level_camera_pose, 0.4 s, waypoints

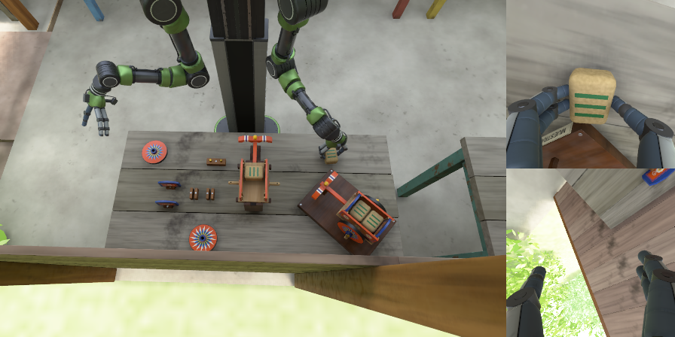R -666 1040 571, -23 59 -78, 81 -32 -48, 126, tips 0 -75 146, 12 74 147, -12 74 147. L 345 1267 543, 1 99 -14, 99 0 10, 53, tips 0 35 145, 12 -35 146, -12 -35 146. Base. Camera 1302, -2 94 35, 100 2 0
R333760393477559422581468452126t500500500i500500500m500500500 L586817386501599486599500510053t500500500i500500500m500500500 B500500500

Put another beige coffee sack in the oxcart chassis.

L568790372490599490595506468038t500487498i500511498m500511498
